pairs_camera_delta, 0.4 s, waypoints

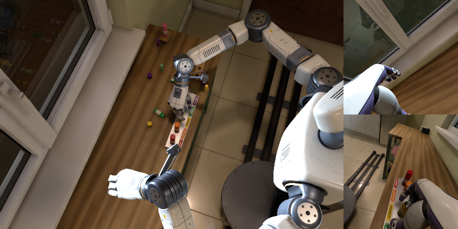R 62 -7 1433, 29 54 79, -49 79 -36, 27, tips 15 18 124, 15 76 125, 7 43 76, -10 40 66, -22 39 59. L -104 205 972, 0 40 91, 94 30 -13, 96, tips 15 12 123, 21 -106 124, 4 -106 125, -13 -107 122, -28 -104 102. Base. Camera 2144, 1 -40 -92

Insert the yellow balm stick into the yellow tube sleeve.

R: position x=+1 y=-4 z=-10 rotation rx=+0.1 ry=+0.3 rz=-0.2 index index_x=+0 index_y=+0 index_z=+0 middle middle_x=-1 middle_y=+0 middle_z=-2 ring ring_x=+0 ring_y=+0 ring_z=+0 little little_x=+0 little_y=+0 little_z=+0 | L: position x=+1 y=+0 z=-1 rotation rx=+0.0 ry=-0.1 rz=+0.0 | base forward=+0 left=+0 turn_left=+0.0
